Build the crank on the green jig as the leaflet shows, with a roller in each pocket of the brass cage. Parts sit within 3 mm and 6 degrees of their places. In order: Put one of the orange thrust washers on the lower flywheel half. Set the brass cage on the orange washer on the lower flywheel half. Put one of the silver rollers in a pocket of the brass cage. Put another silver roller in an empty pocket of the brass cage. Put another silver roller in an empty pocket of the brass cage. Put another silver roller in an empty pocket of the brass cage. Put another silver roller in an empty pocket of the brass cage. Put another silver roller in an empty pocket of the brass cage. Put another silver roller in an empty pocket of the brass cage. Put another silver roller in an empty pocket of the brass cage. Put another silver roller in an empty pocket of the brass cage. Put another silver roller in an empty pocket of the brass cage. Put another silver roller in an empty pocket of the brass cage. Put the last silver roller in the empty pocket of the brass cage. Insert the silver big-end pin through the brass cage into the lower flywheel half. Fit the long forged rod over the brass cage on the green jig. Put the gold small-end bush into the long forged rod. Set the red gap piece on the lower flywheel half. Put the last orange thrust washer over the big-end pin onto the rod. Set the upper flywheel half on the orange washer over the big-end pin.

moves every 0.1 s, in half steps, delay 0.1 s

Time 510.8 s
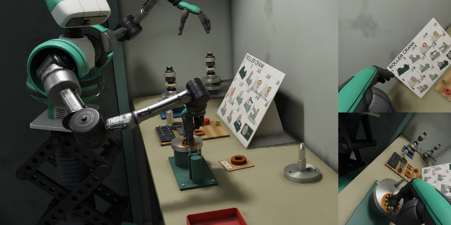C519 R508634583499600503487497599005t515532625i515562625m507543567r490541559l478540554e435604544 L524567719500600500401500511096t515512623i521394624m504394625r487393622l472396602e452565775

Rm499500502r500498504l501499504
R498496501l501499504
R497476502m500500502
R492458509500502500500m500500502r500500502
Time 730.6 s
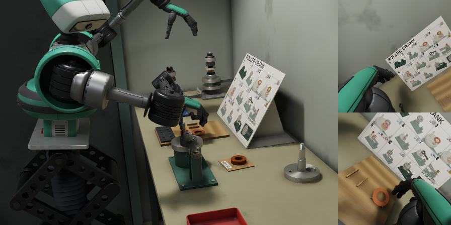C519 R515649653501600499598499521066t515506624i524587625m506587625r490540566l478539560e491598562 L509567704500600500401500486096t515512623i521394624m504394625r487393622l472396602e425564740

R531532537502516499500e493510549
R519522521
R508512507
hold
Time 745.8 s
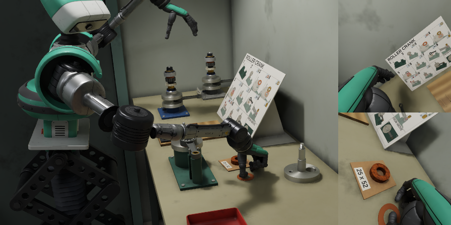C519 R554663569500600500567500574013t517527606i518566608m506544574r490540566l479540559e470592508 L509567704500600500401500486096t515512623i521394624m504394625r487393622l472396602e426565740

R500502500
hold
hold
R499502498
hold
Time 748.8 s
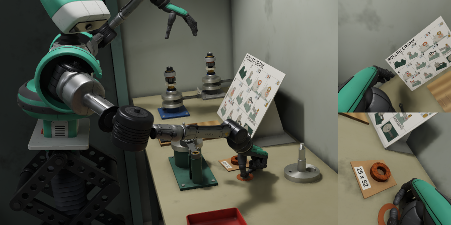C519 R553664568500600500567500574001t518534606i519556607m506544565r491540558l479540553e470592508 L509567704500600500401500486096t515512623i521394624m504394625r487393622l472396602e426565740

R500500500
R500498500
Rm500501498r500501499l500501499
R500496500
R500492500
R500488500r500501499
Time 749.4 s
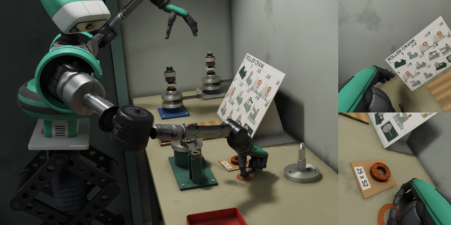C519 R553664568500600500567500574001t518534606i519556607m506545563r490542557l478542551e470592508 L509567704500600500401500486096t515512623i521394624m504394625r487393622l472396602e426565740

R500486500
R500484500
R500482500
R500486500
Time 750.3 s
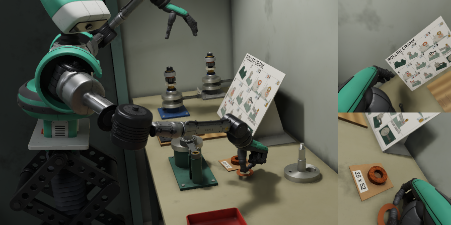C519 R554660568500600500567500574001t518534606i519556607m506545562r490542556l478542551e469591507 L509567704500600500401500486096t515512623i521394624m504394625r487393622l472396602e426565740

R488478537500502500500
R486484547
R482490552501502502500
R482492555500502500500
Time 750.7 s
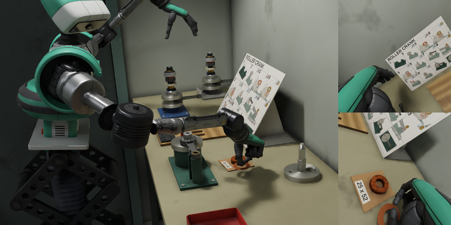C519 R551656576500600500567500574001t518534606i519556607m506545562r490542556l478542551e471591508 L509567704500600500401500486096t515512623i521394624m504394625r487393622l472396602e426565740

R482494552500504500500
R483494554500504500500
R483494554
R483494554500502500500e516500518
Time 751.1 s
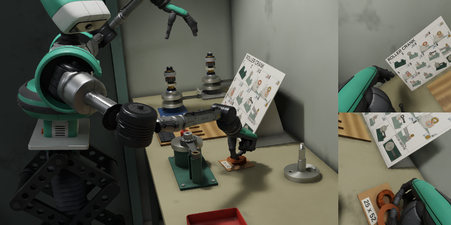C519 R548655587500600500569500572001t518534606i519556607m506545562r490542556l478542551e473592511 L509567704500600500401500486096t515512623i521394624m504394625r487393622l472396602e426565740

R482496555500504500500e516500518
R482496552
R481496553500502500500
R483496554500504500500
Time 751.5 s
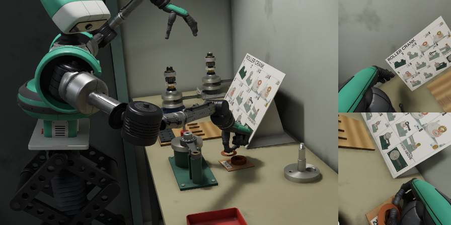C519 R544654598500600500571500571001t518534606i519556607m506545562r490542556l478542551e477592515 L509567704500600500401500486096t515512623i521394624m504394625r487393622l472396602e426565740

R483498554
R483498554
R482498552500502500500
R482498552502504499500
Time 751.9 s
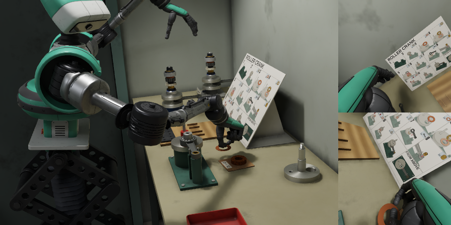C519 R541654609499600500572500570001t518534606i519556607m506545562r490542556l478542551e480595521 L509567704500600500401500486096t515512623i521394624m504394625r487393622l472396602e426565740

R482498552
R483498554500504500500e519504534
R483498554
R483498554500504500500
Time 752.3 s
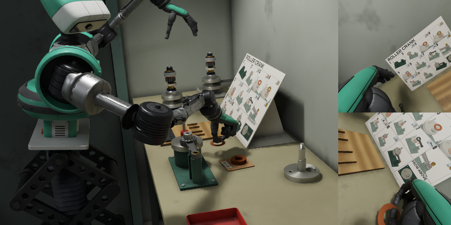C519 R538654620500600500574500567001t518534606i519556607m506545562r490542556l478542551e484596528 L509567704500600500401500486096t515512623i521394624m504394625r487393622l472396602e426565740

R482500552
R482500552500504500500
R483500554
R482500555499502498500
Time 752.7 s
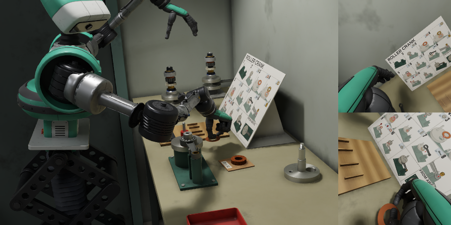C519 R534654630499600500575500566001t518534606i519556607m506545562r490542556l478542551e486599536 L509567704500600500401500486096t515512623i521394624m504394625r487393622l472396602e426565740

R483502554500502500500
R482502552500504500500
R482502552e509504544
R482502552502504499500e509502547
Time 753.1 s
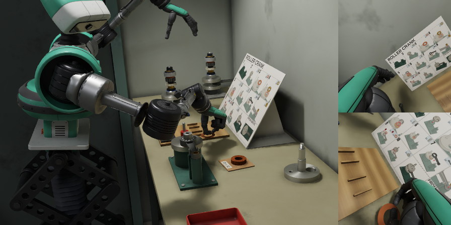C519 R531654641499600500577500564001t518534606i519556607m506545562r490542556l478542551e488601545 L509567704500600500401500486096t515512623i521394624m504394625r487393622l472396602e426565740

R485502552
R483506554500504500500
R482506552
R482508552
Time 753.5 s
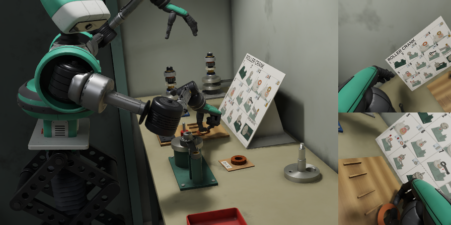C519 R528655652499600500578500562001t518534606i519556607m506545562r490542556l478542551e489602555 L509567704500600500401500486096t515512623i521394624m504394625r487393622l472396602e425564740

R484512545
R488514537502502499500
R493510521
hold
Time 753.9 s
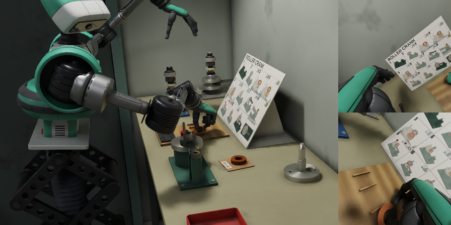C519 R525658661500600501579500562001t518534606i519556607m506545562r490542556l478542551e489604562 L509567705500600500401500486096t515512623i521394624m504394625r487393622l472396602e425564740

hold
hold
hold
hold
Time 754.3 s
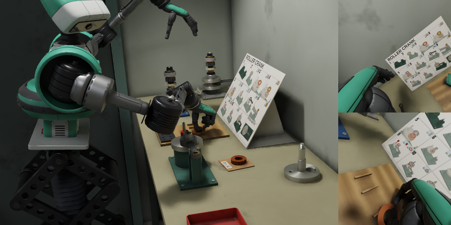C519 R525658661500600501579500562001t518534606i519556607m506545562r490542556l478542551e489604562 L509567704500600500401500486096t515512623i521394624m504394625r487393622l472396602e425564740

R497500500
R496502501
R497506500
R498510501
R500508500
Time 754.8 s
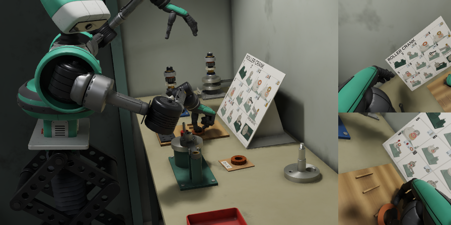C519 R524659661500600501579500562001t518534606i519556607m506545562r490542556l478542551e488604562 L509567704500600500401500486096t515512623i521394624m504394625r487393622l472396602e425564740

hold
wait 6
Ri500496498
Rt500501499i500498499
Rt500499500i500501500
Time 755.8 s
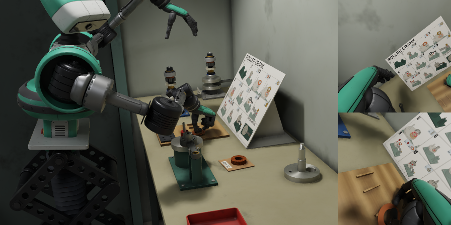C519 R524660661500600501579500562001t518534606i519556608m506545562r490542556l478542551e488605562 L509567704500600500401500486096t515512623i521394624m504394625r487393622l472396602e425564740

hold
Rt500498500i500502500
Rt500496500i499506500m500499503r500499502l500499502
Rt500498500m500499506r500499504l500499503
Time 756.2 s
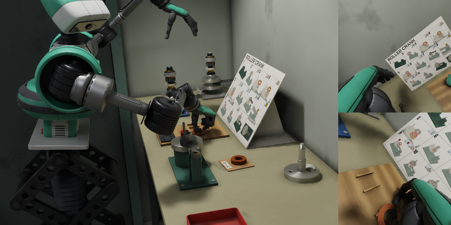C519 R524660661500600501579500562003t518533606i519557608m506545562r490542556l478542551e488605562 L509567704500600500401500486096t515512623i521394624m504394625r487393622l472396602e425564740

Rr500497505l501498505
Rm500500506r500499506l500499503
Rm500500506r500500504l501497504
R500496500m500500505r500501503l501498503
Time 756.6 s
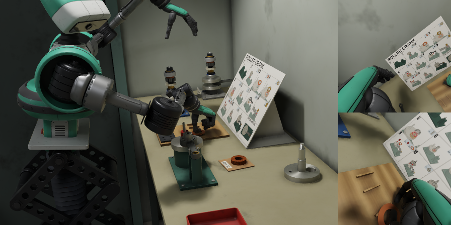C519 R524660661500600501579500562007t518531606i518562608m506543570r490540562l478540556e488605562 L509567704500600500401500486096t515512623i521394624m504394625r487393622l472396602e425564740

R499480498m500500502r500500502l501499503
R496458498500502500500m500500502r500500502
R495454497500514500500
R492462496500528500500r500500501l500500501
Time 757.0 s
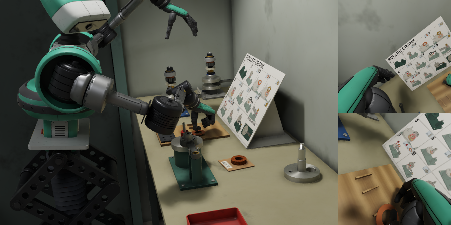C519 R524654661500600501580499561007t518531606i518562608m506543573r490540565l479539559e489603561 L509567704500600500401500486096t515512623i521394624m504394625r487393622l472396602e425564740

R487476493498536501500
R483480491498538501500
R483496491497528500500
R483512491499516498500
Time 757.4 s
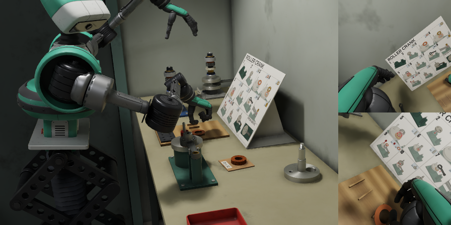C519 R521650659500600501592500540007t518531606i518562608m506543574r490540566l479539560e488604564 L509567705500600500401500486096t515512623i521394624m504394625r487393622l472396602e425564740

R488518491
hold
hold
hold
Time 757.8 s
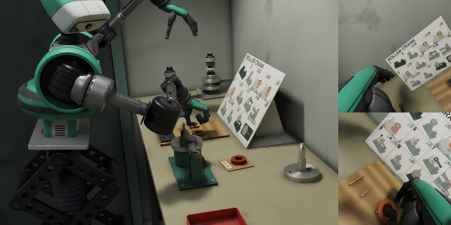C519 R519652658500600500593500536007t518531606i518562608m506543574r490540566l479539560e488605563 L509567704500600500401500486096t515512623i521394624m504394625r487393622l472396602e425564740

Ri500501501
Rt500495507i499508509m499501507
Rt500482516i500522517m499507527
Rt498466517i502535516m498533546
Rt500466511i506531508m501556543
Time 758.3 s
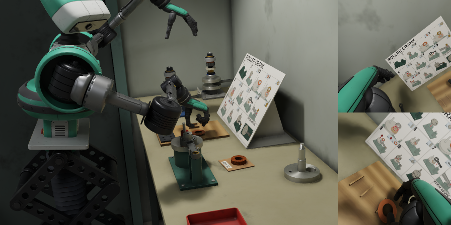C519 R519652658500600500593500536038t518514621i518586625m505549601r490540566l479539560e488605564 L509567704500600500401500486096t515512623i521394624m504394625r487393622l472396602e425564740

Rt499475502i502520499m503554525
Rt498487499i504508498m501532505
Rm500515499
hold
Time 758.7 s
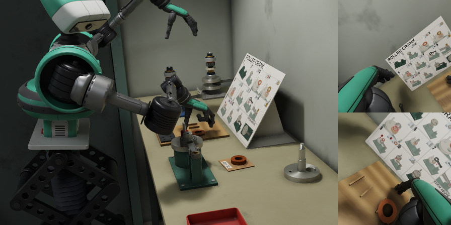C519 R519652658500600500593500536096t516488623i523605624m507603626r490540566l479539560e488605564 L509567704500600500401500486096t515512623i521394624m504394625r487393622l472396602e425564740

hold
R500488500500508500500t500507501i500495501m500494500
R498480501500516500500t500513502i500490501m500488500e504490512
R498484501502526499500t500514502i500488501m500488500
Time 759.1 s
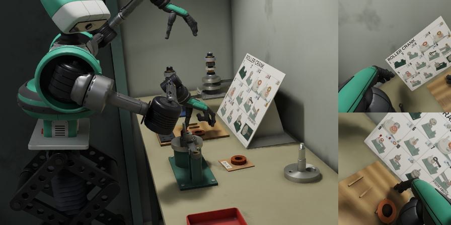C519 R519650658500600500595500531092t515493624i524600626m506600625r490540566l479539560e488604565 L509567704500600500401500486096t515512623i521394624m504394625r487393622l472396602e425564740

R500500500500530497500t500510501i500488500m500488500
R500516500500526497500i500496500m500495500
R500524500499516498500i500496500m500495500
R498520501t500491498i500499500m500498500
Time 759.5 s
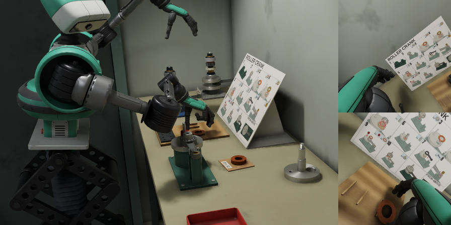C519 R519652659502600501599498515071t515504625i524591626m506590625r490540566l479539560e487606569 L509567705500600500401500486096t515512623i521394624m504394625r487393622l472396602e425565740

R500508500t500498500i500494500m500494500r500500498l500501498
Rt500502500i500498500m500498500r500500501l500501500
Rt500503500r500500501
Rt500501499r500500501l500500501
